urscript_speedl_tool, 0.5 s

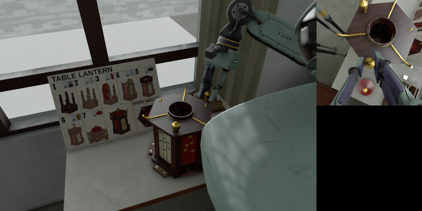R 144 396 557, -31 91 -26, -65 0 76, 22. Base. Camera 653, -3 62 79, 100 4 0

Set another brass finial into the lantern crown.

speedl(in_tool([-0.004, -0.002, 0.035, 0.00, 0.00, 0.00]), a=5)
rq_move(217)
set_base([0.000, 0.000, 0.000])
